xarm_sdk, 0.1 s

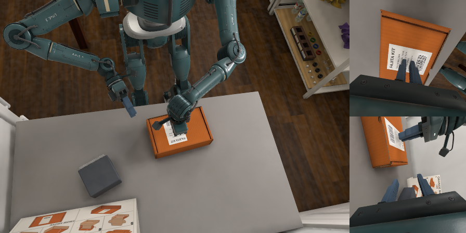R 420 -210 126, 92 29 -27, 27 7 96, 50. L 513 -60 99, 1 0 -100, -100 -1 -1, 10. Base. Camera 814 -226 1035, -35 18 -92, 27 96 8
right.set_servo_cartesian([419.9, -209.6, 126.2, 105.9, -0.8, 107.3])
right.set_gripper_position(386)
left.set_servo_cartesian([513.2, -60.0, 98.8, -179.4, 0.2, -89.6])
left.set_gripper_position(75)
base.move(0.0, 0.0, 0.0)

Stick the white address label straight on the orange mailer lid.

right.set_servo_cartesian([420.0, -209.8, 125.8, 105.9, -0.8, 107.3])
left.set_servo_cartesian([508.2, -60.2, 86.8, -179.6, 0.2, -89.6])
left.set_gripper_position(76)
base.move(0.0, -0.1, 0.0)
